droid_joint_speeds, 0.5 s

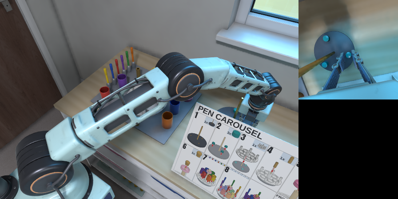R joints 27 68 -10 54 18 51 -41, 646 -344 52, 18 0 -98, 1 -100 0, 26. Torso joints 340. Base. Camera -7 -331 822, 53 40 -74, 57 -82 -4

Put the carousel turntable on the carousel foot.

[0.00, -0.10, -0.01, 0.03, -0.02, 0.07, 0.01, 0.80, 0.000, 0.000, 0.000, 0.000]
